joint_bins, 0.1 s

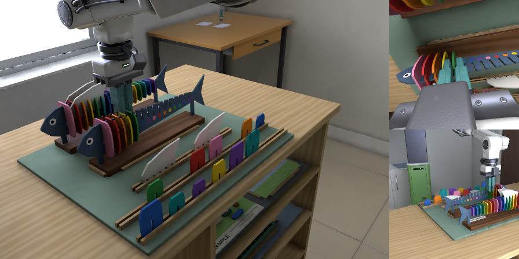R joints -76 66 89 53 -70 -76 0, 752 408 916, 0 0 -100, 37 -93 0, 10. Torso joints 583. Camera 25 604 1259, 78 -40 -48, -47 -88 -2

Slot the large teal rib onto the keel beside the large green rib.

127 129 128 132 128 126 126 28 128
